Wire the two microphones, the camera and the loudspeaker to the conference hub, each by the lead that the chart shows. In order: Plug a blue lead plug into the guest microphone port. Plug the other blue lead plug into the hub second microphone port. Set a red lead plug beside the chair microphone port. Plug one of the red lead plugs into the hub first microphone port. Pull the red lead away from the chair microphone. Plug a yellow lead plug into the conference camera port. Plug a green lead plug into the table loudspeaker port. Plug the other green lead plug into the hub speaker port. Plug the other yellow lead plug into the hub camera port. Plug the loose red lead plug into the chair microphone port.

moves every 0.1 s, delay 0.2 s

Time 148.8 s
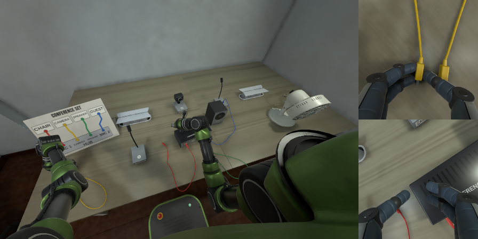C551 R504666367488588546599516495027t500478645i512522647m488521646e550659267 L332699308519598492450503414011t500515645i512488647m488488646e396632271

Lt500489496m500507498
Lm500508498
Lt500491496i500510496
L501499498
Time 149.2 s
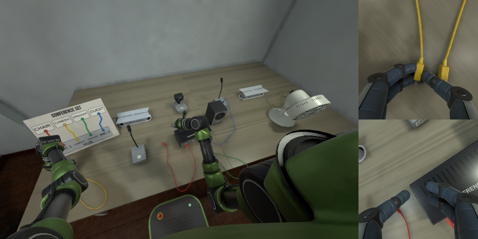C551 R504666367488588546599516495027t500478645i512522647m488521646e550659267 L332699308519598492450503414007t500512645i512489647m488487646e396632271

L501496498
L501492499
L501484500t500494498i500508497m500505498
L501475500
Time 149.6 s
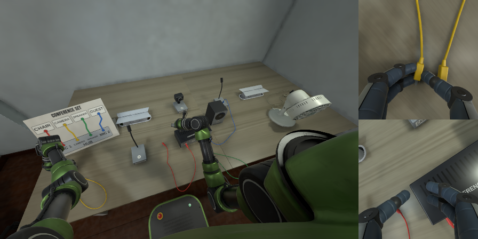C551 R504666367488588546599516495027t500478645i512522647m488521646e550659267 L333699307519598492450502414007t500512645i512489647m488487646e396632271

L502468499
L502463499
L501465499
L501472499
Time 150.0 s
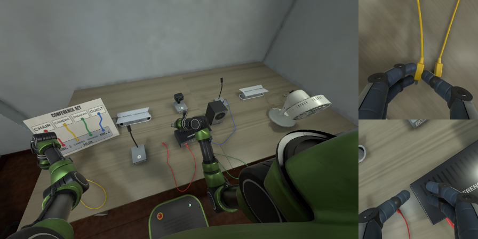C551 R504666367488588546599516495027t500478645i512522647m488521646e550659267 L333689308519598492450502414007t500513645i512489647m488487646e397633271

L501482499
hold
hold
hold
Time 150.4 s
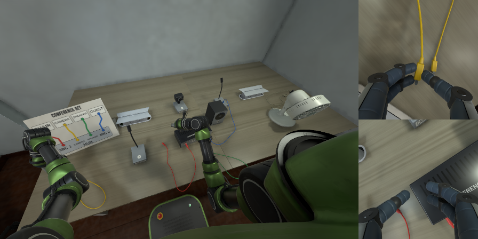C551 R504666367488588546599516495027t500478645i512522647m488521646e550659267 L333681307519598492450502414007t500513645i512489647m488487646e397633271

hold
L503495501501501504500
L504491504503502509500
L508484507506503517500
L511478509509503524500
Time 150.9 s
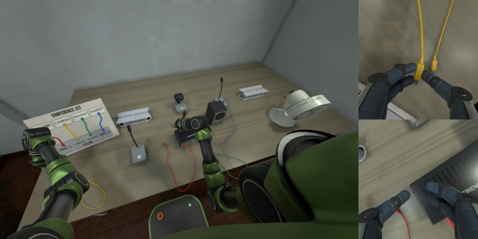C551 R504666367488588546599516495027t500478645i512522647m488521646e550659267 L333680308514599493449501414007t500513645i512489647m488487646e399634270

L517469511513502531500
L521462511517500534500t500493497i500509496
L524457511523496534500t500492497m500506498
L525455509528493530500t500490496i500510496m500507498
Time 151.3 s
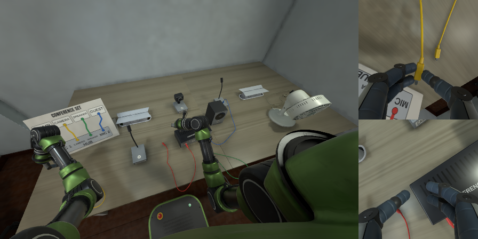C551 R504666367488588546599516495027t500478645i512522647m488521646e550659267 L337670312480598508447496415007t500513645i512489647m488487646e413646264

L525456508533489524500
L523458508537487518500m500507497
L521461509539485512500t500491496
L520463510540485507500
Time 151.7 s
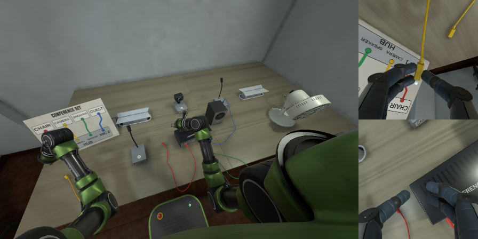C551 R504666367488588546599516495027t500478645i512522647m488521646e550659267 L345654317448577537457514411007t500513645i512490646m488488646e426654253

L520465511540484502500t500492497i500509496m500505498
L520466511541483499500t500494498i500508497m500504499
L520467512541483495500
L520468511541483492500
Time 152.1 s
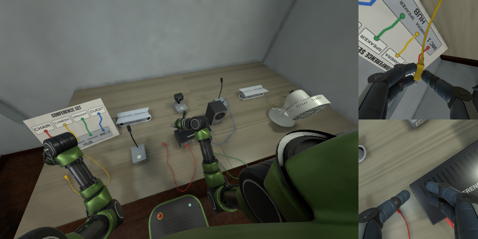C551 R504666367488588546599516495027t500478645i512522647m488521646e550659267 L351641321435550557472555421007t500513645i512490646m488487646e432656248

L521468512540484489500i500507497m500505498
L522467512540485487500
L524466512539486484500
L526466512538488482500
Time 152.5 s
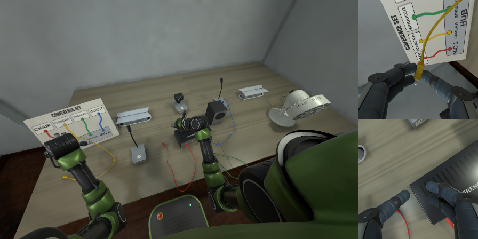C551 R504666367488588546599516495027t500478645i512522647m488521646e550659267 L359629326427527562495589455007t500513645i512490646m488487646e434657247

L527467513537489479500
L528468514536491476500t500493497i500508497m500505498
L529470514534493472500t500492497i500509497m500506498
L531472515531495470500t500490496i500510496m500507497
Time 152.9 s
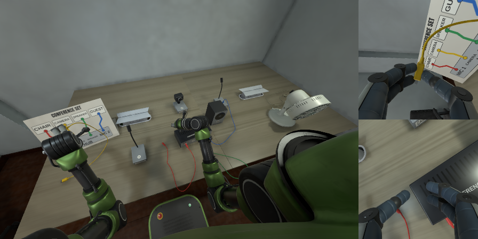C551 R504666367488588546599516495027t500478645i512522647m488521646e550659267 L368617331423518561522597500007t500513645i512490646m488488646e434656249

L533475516528497467500
L534479517525499464500
R500499500 L536483517521501462500
R499497500500499501500 L539488518517503460500
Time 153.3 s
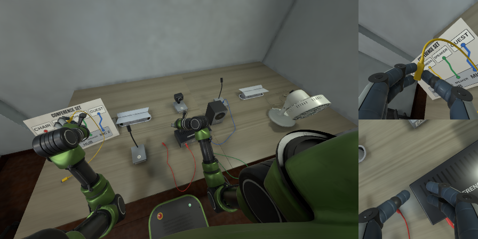C551 R504666367488588546599516495027t500478645i512522647m488521646e550659267 L380608337428525565557575534007t500513645i512490647m488488646e431654255

R494492501498495504500 L543494518512505459500
R487485502496491507500 L547498517507506459500
R477476505492484512500 L550504517502507462500
R469468507489478516500 L552509517498508465500
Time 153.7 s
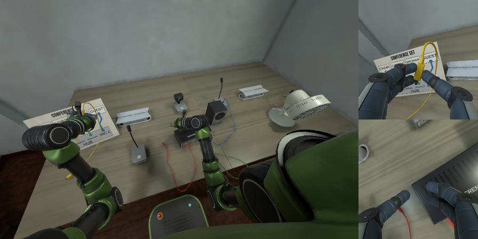C551 R502664368482588543598520500027t500478645i512522647m488521646e549659270 L395606344449545573586532541007t500513645i512490647m488488646e428651262

R464461509486471520500 L552514518495508469500
R461457510484468522500 L552518518492507472500
R460455510483466524500 L551522518490506475500
R459454510483467525500 L550524519488505478500
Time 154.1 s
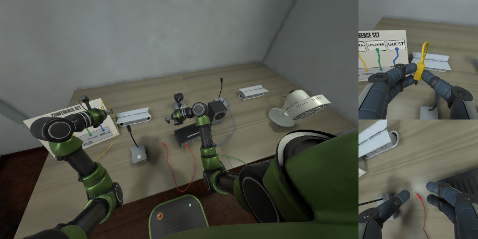C551 R488651370452586519587543524027t500478645i512522647m488521646e546654290 L414611351477564573595497532007t500513645i512490647m488488646e429650265

R457454510482469527500 L549526519487504480500
R456454510481472527500 L548527519486504482500
R456459508481476526500 L544525517487503483500
R458465504483481523500 L537522514488503485500
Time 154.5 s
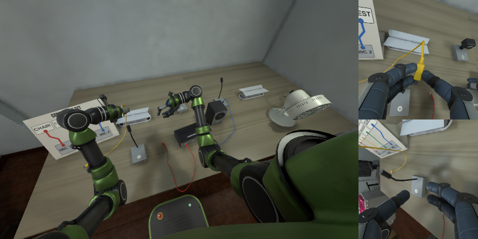C551 R472635373428566478555573540027t500478645i512522647m488521646e540641313 L433620357499578562593477530007t500513645i512490647m488488646e433649268

R463476500487487517500 L528517509491502489500
R470486496492491511500 L519511506493501492500t500493497i500509496m500505498
R480495494496496506500 L511506502t500494498i500508496m500504499
R488499494
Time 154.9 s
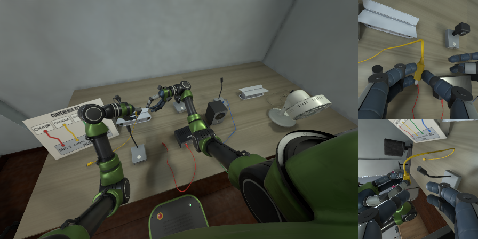C551 R459625373423542453529590534027t500478645i512522647m488521646e532630323 L444628361513585551589468531007t500513645i512490647m488488646e436649270

R494501495
R498501497500500500500
hold
hold
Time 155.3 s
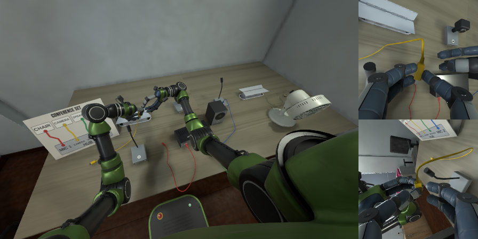C551 R455625372422540452526591533027t500478645i512522647m488521646e531630323 L445628362514585550589466532007t500513645i512490646m488488646e436649270

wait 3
L500498499
L499498499
hold
hold
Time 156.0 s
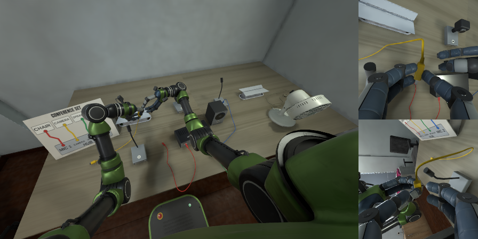C551 R455625372422540452526591533027t500478645i512522647m488521646e531630323 L445628362514585550589466531007t500513645i512490646m488488646e436649270

hold
R497500496501500501500
R493502494502501502500
R488504490503501503500
R485506489503501504500
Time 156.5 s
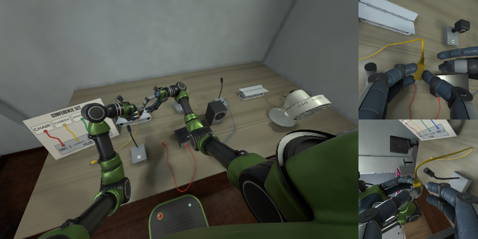C551 R455625372422540452526591533027t500478645i512522647m488521646e530630323 L445628362514585550589467531007t500513645i512490646m488488646e436649270

R483506488
R484507489501500501500
R488505491501500500500
R492503494
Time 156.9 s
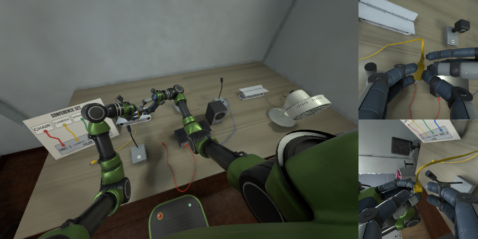C551 R449627368420538454522591536027t500478645i512522647m488521646e528632320 L445628362514585550589467531007t500513645i512490646m488488646e436649270

R496501496
hold
hold
Rt500504500i500495500m500497500
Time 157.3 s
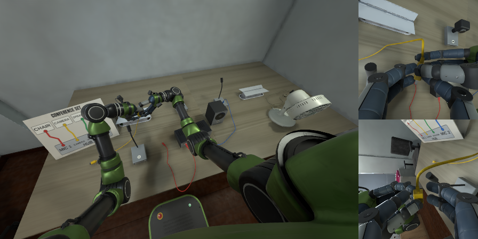C551 R446629367420539454523590536027t500478645i512522647m488521646e528633319 L445628362514585550589466531007t500513645i512490646m488488646e436649270

Rm500496500
Rt500505500i500494499
Rt500505500i500494499m500496500
Rt500505500i500495500m500496500
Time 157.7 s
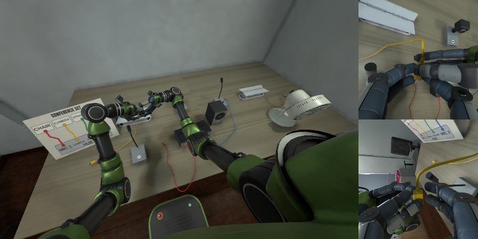C551 R446629367420539454523590536019t500481645i512517647m488518646e528633319 L445628362514585550589466531007t500513645i512490646m488488646e436649270

Rt500505500i500496500m500496500
Rt500499500i500496500m500496500
Rt500502499i500499499m500499500
Rt500506497i500496498m500497498
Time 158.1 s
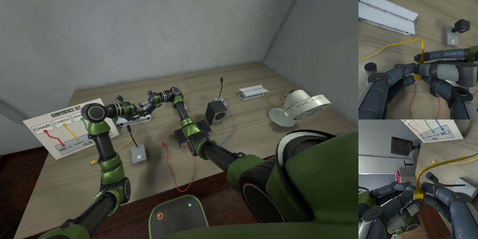C551 R446629367420539454523590536012t500484646i512513647m488515647e528633319 L445628362514585550589467531007t500513645i512490646m488488646e436649270

Rt500511496i500494498m500494498
Rt500512495i500493497m500493497
Rt500510496
Ri500494498m500492497
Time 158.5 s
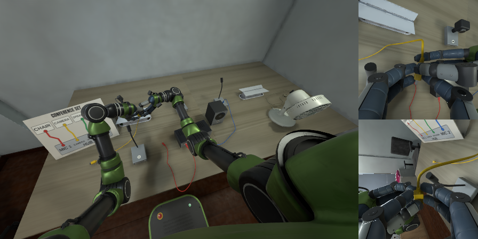C551 R446629367420539454523590536009t500486645i512511646m488514646e527633319 L445628362515585550589466531007t500513645i512490646m488488646e436649270

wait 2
Lt500497499i500504499m500502500
Lt500499500i500501500m500500501
Lt500501500i500499500m500498500
Lt500503500i500497500m500497500
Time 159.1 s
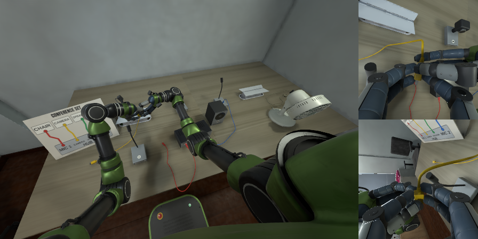C551 R446629367420539454523590537009t500487645i512511646m488514646e527633319 L445628362515585550589466531008t500514646i512490646m488488646e436649270

Lt500504499i500496499m500496499
Lt500507500i500491500m500493500
Lt500506500i500492500
hold
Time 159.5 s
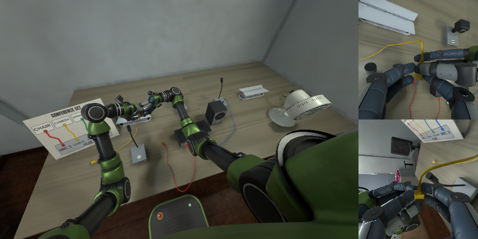C551 R446629367420539454523590536009t500487644i512511646m488514646e528633319 L445628362514585550589466531015t500518645i512487646m488484646e436649270

Lt500501500i500497500
Lm500499500
hold
hold
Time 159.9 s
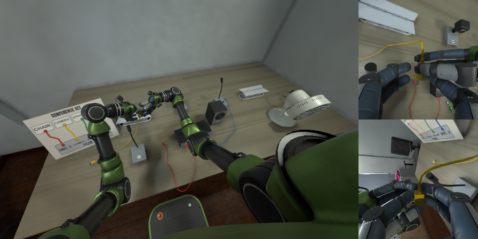C551 R446629367420539454523590536009t500487644i512511646m488514646e528633319 L445628362514585550589466531026t500522646i512479646m488479647e436649270

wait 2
L500497497
L500494495
L499488492
L497480488
R503498500501501501500 L496474484
R507497503502501502500 L495470482
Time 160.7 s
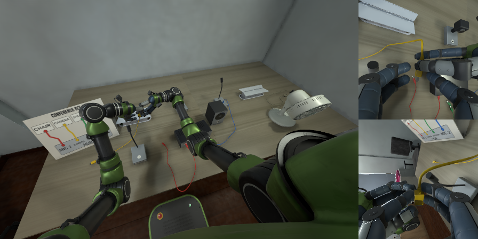C551 R446629367420539454523590536009t500487644i512511646m488514646e527633319 L445625359514585550589466531026t500522646i512479646m488479647e435648271

R515496507504503503500 L496473483
R523493512507504505500 L497478487
R533491517509507507500 L499486491
R542490521511509508500 L500492495
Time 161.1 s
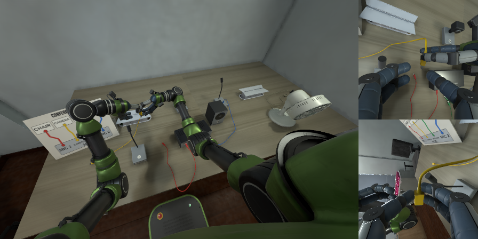C551 R451628369417538458521589540009t500487644i512511646m488514646e530634319 L443615354514585550589466531026t500522646i512479646m488479647e433646275

R547489523512510509500
R550488523513511509500
R550488522513511509500
R551487522513512508500
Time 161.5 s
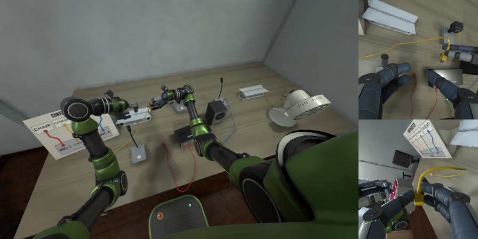C551 R466624378409533474517585550009t500487644i512511646m488514646e539637318 L443613353514585550589466531026t500522646i512479646m488479647e432645276

R550486522513513508500
R550486521514513507500
R549485521515513505500
R548483521515514503500
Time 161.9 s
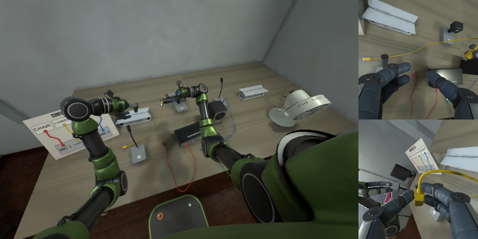C551 R484619387404527494518577561009t500487644i512511646m488514646e548639317 L443613353515585550589466531026t500522646i512479646m488479647e432645276

R548483522515514502500
R548483522516514501500
R548484521517514500500
R549486521517515499500
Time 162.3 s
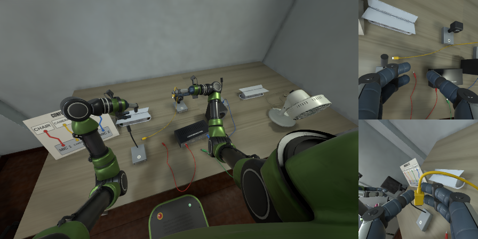C551 R502614395404523515527565571009t500487644i512511646m488514646e555639317 L443613353515585550589466531026t500522646i512479646m488479647e432645276

R549492521516516499500
R548497521515517499500
R544504519514516499500
R539509516512515499500
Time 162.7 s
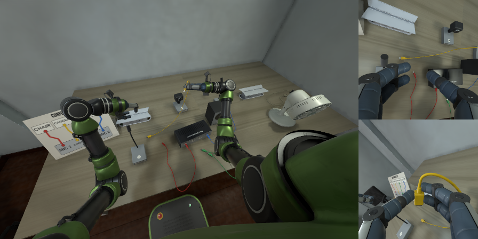C551 R519610404409519538542550576009t500487644i512511646m488514646e563639316 L443613353514585550589466531026t500522646i512479646m488479647e432645276

R530512512509512499500
R520511508505509500500
R512508504503506500500
hold
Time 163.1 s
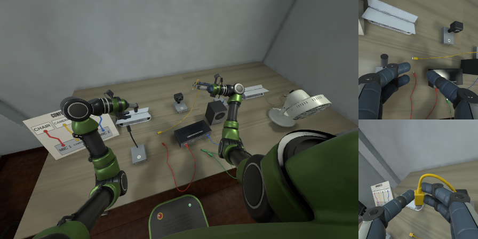C551 R531614410417514554554540574009t500487644i512511646m488514646e567640313 L442613353514585550589467531026t500522646i512479646m488479647e431645276

hold
hold
R499499499
hold
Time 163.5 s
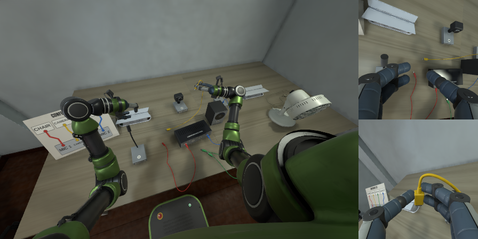C551 R533615410418513556556539573009t500487644i512511646m488514646e567641312 L443613353514585550589467531026t500522646i512479646m488479647e432645276

hold
hold
R498504500500501500500
R496509501500502500500
R493519503499504500500
